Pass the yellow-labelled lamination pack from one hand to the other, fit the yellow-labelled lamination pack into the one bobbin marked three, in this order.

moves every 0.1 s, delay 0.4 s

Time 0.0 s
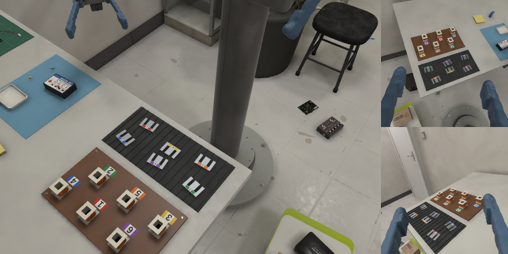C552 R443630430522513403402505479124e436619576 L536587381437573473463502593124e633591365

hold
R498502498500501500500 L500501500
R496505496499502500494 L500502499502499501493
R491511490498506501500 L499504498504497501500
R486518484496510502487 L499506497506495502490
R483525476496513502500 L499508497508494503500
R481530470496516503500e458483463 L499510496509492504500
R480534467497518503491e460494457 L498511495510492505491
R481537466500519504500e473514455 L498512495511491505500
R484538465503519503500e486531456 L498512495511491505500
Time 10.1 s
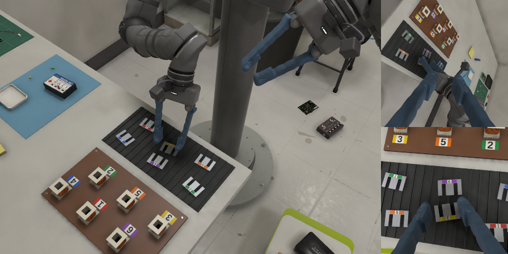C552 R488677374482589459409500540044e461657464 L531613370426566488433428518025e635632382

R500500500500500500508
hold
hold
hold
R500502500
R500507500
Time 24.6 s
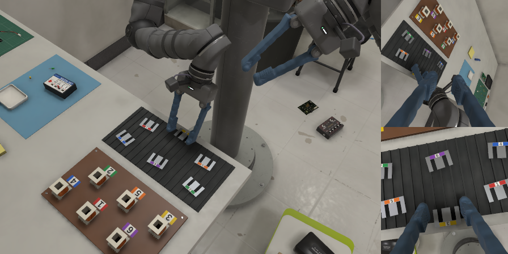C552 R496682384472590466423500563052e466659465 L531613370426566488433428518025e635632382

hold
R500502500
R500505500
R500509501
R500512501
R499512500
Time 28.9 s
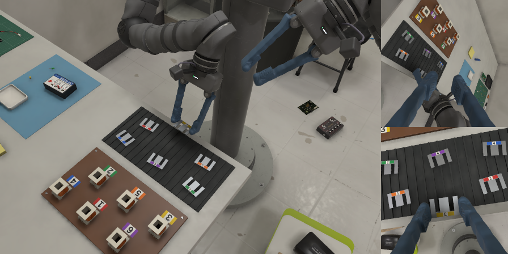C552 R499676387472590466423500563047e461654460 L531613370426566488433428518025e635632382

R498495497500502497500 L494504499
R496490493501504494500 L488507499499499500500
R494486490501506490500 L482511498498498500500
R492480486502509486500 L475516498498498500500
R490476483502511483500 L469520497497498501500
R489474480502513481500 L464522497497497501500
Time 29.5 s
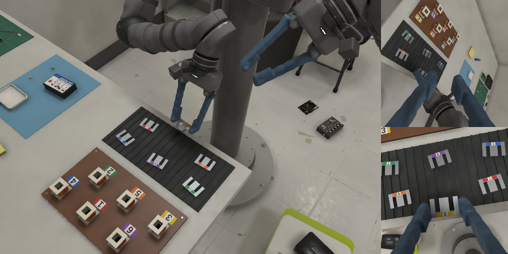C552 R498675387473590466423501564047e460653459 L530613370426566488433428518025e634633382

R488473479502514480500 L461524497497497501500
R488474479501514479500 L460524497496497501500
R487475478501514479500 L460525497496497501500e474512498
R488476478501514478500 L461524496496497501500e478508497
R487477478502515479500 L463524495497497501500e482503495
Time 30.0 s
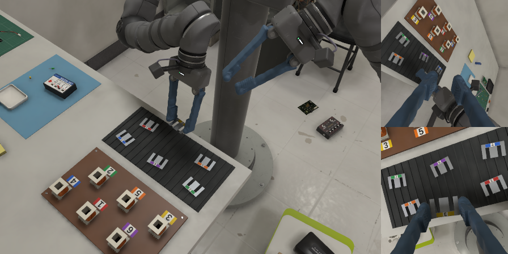C552 R495667381486595471432513573047e461651456 L521619369426565484433428519025e628636381

R488477478502515479500 L466522495497497501500e485500495
R487478478502515479500 L470522494497497501500e486502497
R488478478502514479500 L474519494497497501500e488501497
R488478479501514480500 L477518493e493496494
R489480481501512482500 L481515493498498501500e498489490
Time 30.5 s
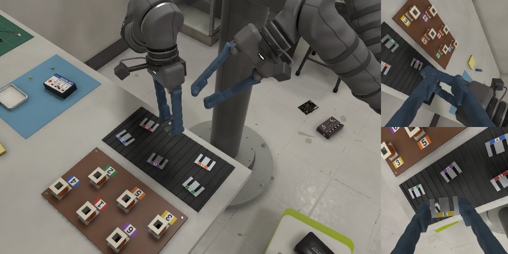C552 R490658373509596473454528584047e465648452 L505629368426564478433428519025e618640380

R491483484501510485500 L485512494e501485489
R493488488501508489500 L490509496499499500500e503486490
R496491491500506492500 L494506497e502489493
L497503498e502493496
Le501497498
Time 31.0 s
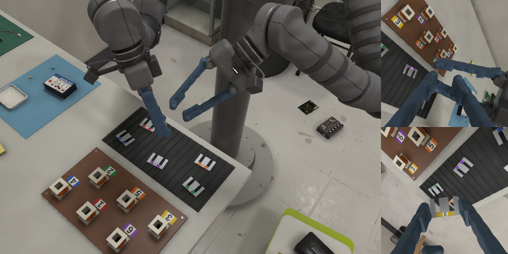C552 R485649365530591472479535591047e470644446 L495636365426562474433429519025e614639378

L499501500
R499500500
hold
hold
hold
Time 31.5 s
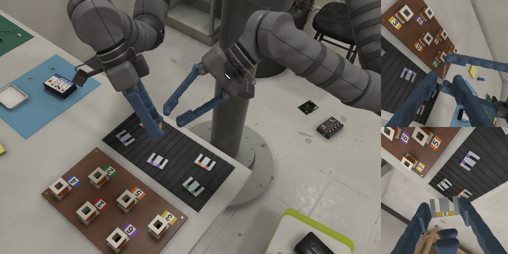C552 R484645361538588470490536593047e472642443 L492639364427562472433429519025e615635375

L497502499e500498499
L494505497499500500495e499497497
L490509495e497495495
L486512493499500500492e495493494
L485513494e493493494
L485512494e493494494
L489510496e494496496
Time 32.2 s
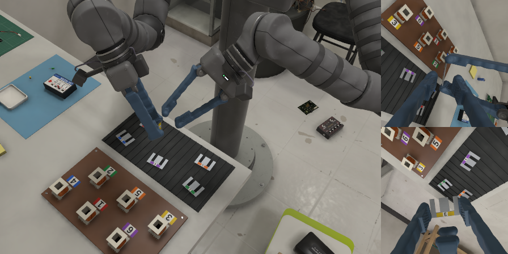C552 R483645361538588470491536593047e472642443 L491640364427562472433429520025e614634374

L492507496e496497497
hold
L498502499
hold
L500500500500500500483
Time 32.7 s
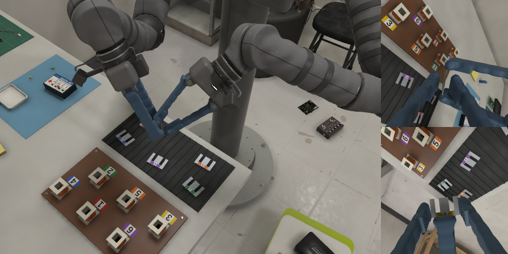C552 R483645361538588470491536593047e472642443 L486644361427562472432429520017e612632372

L500500500
hold
hold
R500500500501500500497
hold
hold
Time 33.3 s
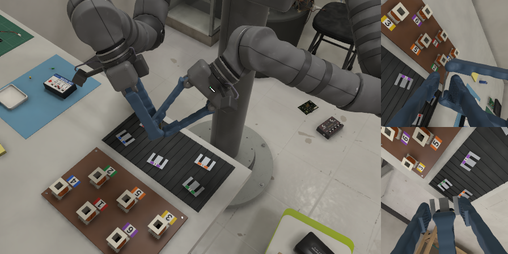C552 R483645361538588470491536593047e472642443 L485645361427562472433429520017e611632372

hold
hold
hold
R500501500500500500519
hold
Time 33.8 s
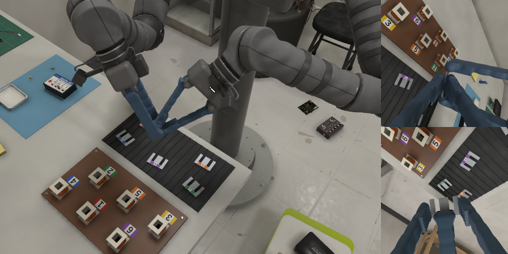C552 R483645361538588470491536593047e472642443 L485645361427562472433429520001e611632372

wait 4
R499497501
R497493502
R494485505500500500503 L500501499501499500500
R489475508 L500501498
R486470510499499501504 L500502495503498499500
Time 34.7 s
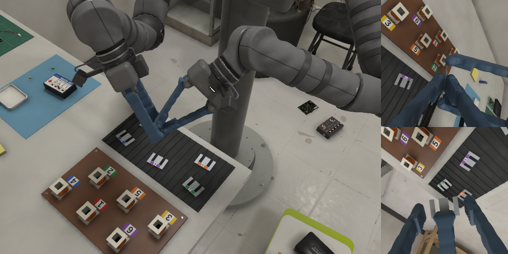C552 R483646361538588470491536593066e472642443 L485645361427562472433429520001e611632372

R485470511497497503500 L500504491505496497500
R488479509495494507500 L500507484508493495500
R492491506493491511500 L500510477511489493500
R495501502491489515500 L500513472513487491500
R496509500490487517500e496508509 L500514469515485490500e476484487
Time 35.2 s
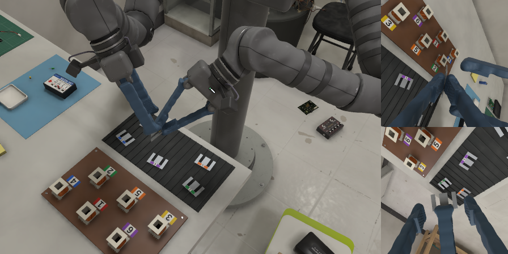C552 R481639363537588470490536593066e463639444 L485645360427562472432429519001e611632372

R498512499489487518500e499512510 L501515467516484489500e476477484
R498514499488486519500 L501515466517484489500e476472483
R499514498488486519500 L501515466517484489500e476469483
R499514498488486519500 L501514466517484489500e474471485
R498513498488486519500 L501514466517484489500
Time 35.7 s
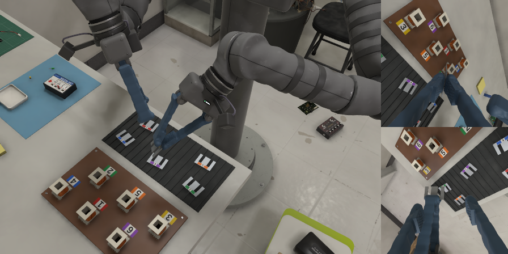C552 R477635365528590465475542587070e456637446 L485649352437573472425434499001e605629369

R499514498488486519500 L501514466517484489500
R499513498488486519500 L500514467517484489500
R499513498488486519500 L500513467516484489500
R499513498488486519500e519526521 L500514468516484489500
R499514499488486520500e522528524 L501515469516484489500
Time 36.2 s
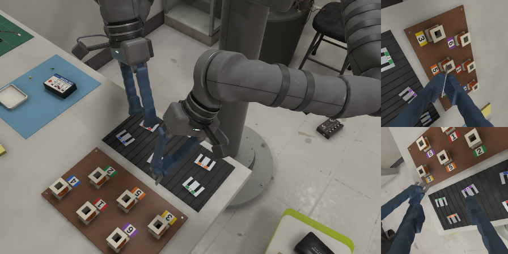C552 R477641365512589455448544573070e457643450 L485655339454587479419450469001e595618363

R500513498488487520500e522528526 L501517472516484490500
R499513498488487520500e517526528 L501519477516484490500
R499513498487487519500e514525530 L501521484514485490500
R499513498487486519500 L501521490513487491500
R500513499488486519500 L501518496510489493500
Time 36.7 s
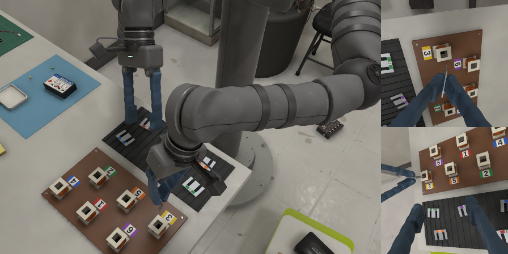C552 R476646364499582443425537554070e463653458 L484661326472596493423473443001e580611362

R501512498488486519500 L501514498507492495500
R500512498488486519500 L501510500505495496500
R500511498488487518500
R500510499490489515500 L500502500501499499500
R501508500492491512500
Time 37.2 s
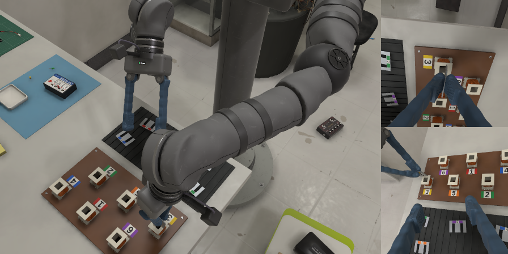C552 R476651363491570429409522534070e468662469 L485669319484598508433495426001e562605365

R501505500 L500500500
R501503500497497504500
hold
hold
hold
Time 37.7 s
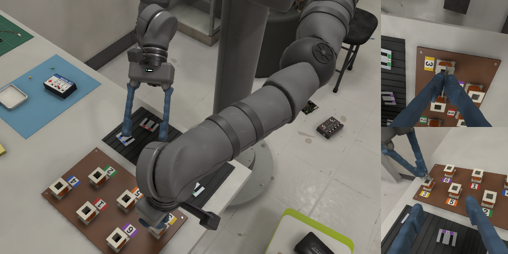C552 R476655363488557419401503516070e470668481 L485671319487598511437500423001e557604367

hold
L501503499501500500500
L502505499502500499500
L502506499
L501505500
L500503500
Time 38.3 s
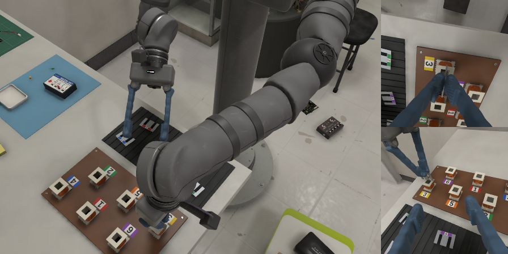C552 R476656363489555417401500514070e470669483 L485671319487598511437500423001e557604367

L499502500
L498501501
L497501502
hold
L499501501
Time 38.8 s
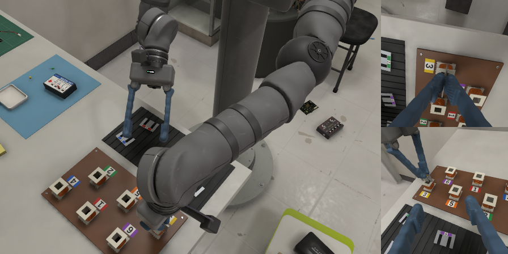C552 R476656363488555417401500514070e470669483 L485673319487598513437502423001e555604368

L499501501499500500500
L500502500499500499500
L500502500498500497500
L500502500497500495500
L500502501495500493500
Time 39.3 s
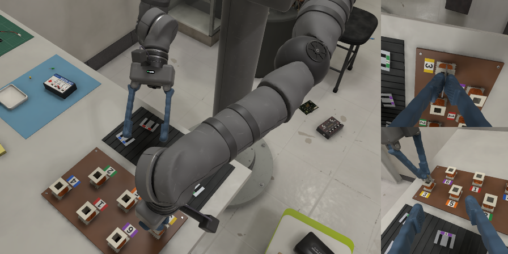C552 R476656363489555417401500514070e470669483 L485673319488598513437502423001e554604368

L499503501493500492500
L498505501493500492500
R500500500 L498506501494500493500
L499504501496500495500
hold
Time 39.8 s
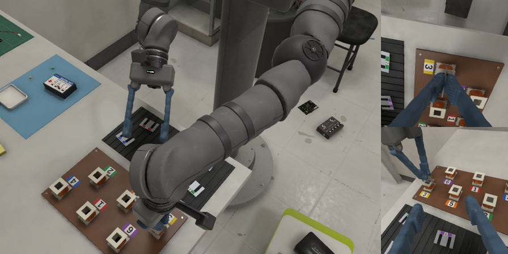C552 R476656363488555417401500514070e470669483 L485674320492599509437502423001e553604369

hold
hold
L500502500
L500504500
L500507500
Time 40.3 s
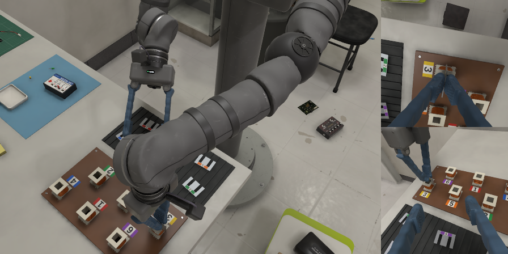C552 R476656363489555417401500514070e470669483 L484676320500600502437502422001e550604370

L500508500
L500508500
L500508500
L500506500
L499504500
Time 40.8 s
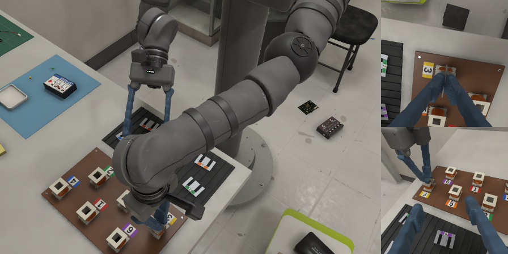C552 R476656363489555417401500514070e470669483 L484677320501600502437502422001e549604371

L499502500
hold
hold
L500501500500500500510
L500500500
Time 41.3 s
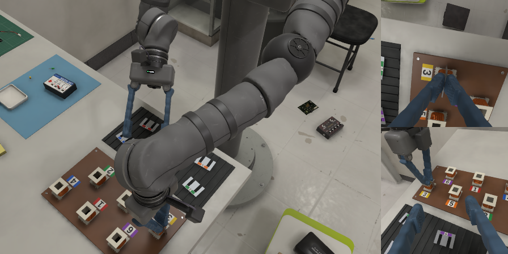C552 R476656363488555417401500514070e470669483 L484679320501600502437502422001e548605371

hold
hold
hold
hold
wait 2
L499499500
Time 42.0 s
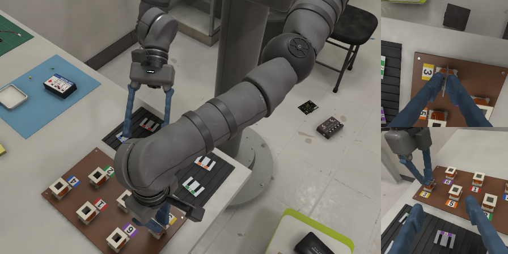C552 R476656363489555417401500514070e470669483 L485679321501600502438502422011e549605371

L499496500500501500509
L500489500
L500480500499500501519
L503470502497500503500e531491482
L505464505494500506519e548492476
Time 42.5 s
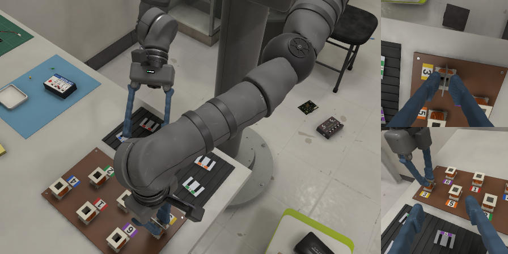C552 R476656363488555417401500514070e470669484 L484679320501600501437502422016e548605371

L509460510490500509500e566493472
L512460514486500512510e573495475
L514459516484500514500
L514460517484500514504
L511466515486500513500
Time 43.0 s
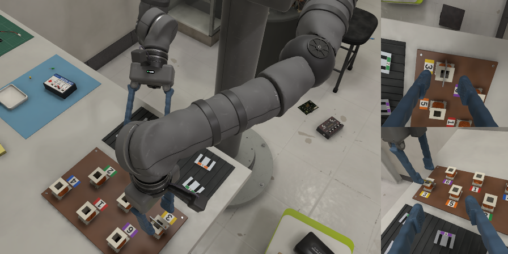C552 R476656363489555417401500514070e470669484 L485669321497600497437496423046e556603367

L508474512490500510500e538497495
L505485508494500506500
L503492504
hold
hold
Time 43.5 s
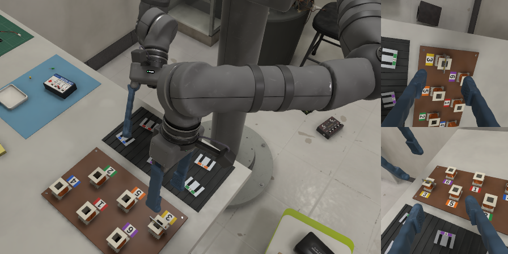C552 R476656363489555417401500513070e470669484 L489654326480595476440469426060e582602359

hold
hold
hold
hold
hold
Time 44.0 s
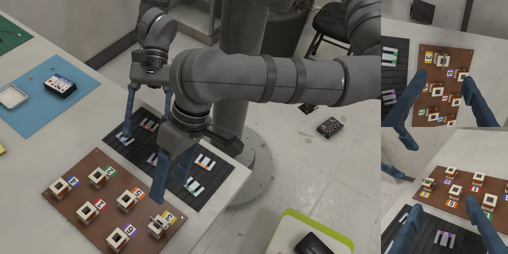C552 R476656363489555417401500514070e470669484 L491652328476593473441464427060e588601358

hold
hold
hold
hold
hold
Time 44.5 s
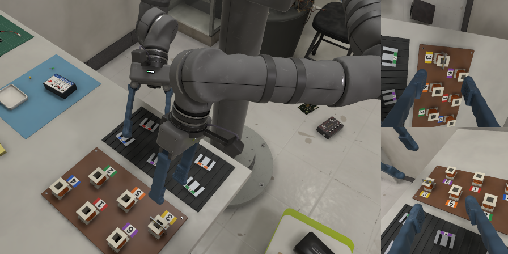C552 R476656363489555417401500514070e470669484 L491652328476593473441464427060e588601358

done
